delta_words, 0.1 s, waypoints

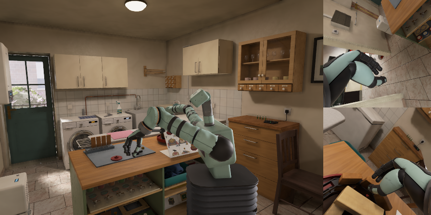R 131 449 2051, -8 99 8, 79 1 62, 16, tips 13 25 104, 18 53 106, 3 54 105. L -136 304 814, -19 93 -30, 86 1 -51, 15, tips 13 -26 105, 17 -54 105, 4 -53 105. Base. Camera 1474, 0 12 99, 100 1 0

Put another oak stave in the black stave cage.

R left 3 up 28 away 6 ccw 6 close 1t500500500i500500500m500500500 L right 0 tipaway 0 open 1t500501500i501500500m500500500 B499500499
